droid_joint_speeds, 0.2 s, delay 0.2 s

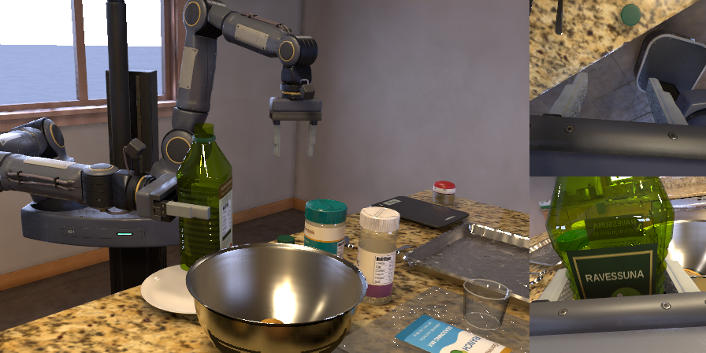R joints -5 88 68 68 6 2 92, 557 333 179, 27 96 -2, 96 -27 -8, 80. L joints 77 -12 28 99 -8 77 140, 247 480 210, 0 0 -100, 16 -99 0, 66. Torso joints 535. Camera 1427 439 458, -97 -2 -25, -3 100 3

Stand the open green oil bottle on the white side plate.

[0.10, 0.29, 0.11, 0.01, -0.16, -0.05, -0.20, 0.36, 0.00, 0.00, 0.00, 0.00, 0.00, 0.00, 0.00, 0.40, 0.000]
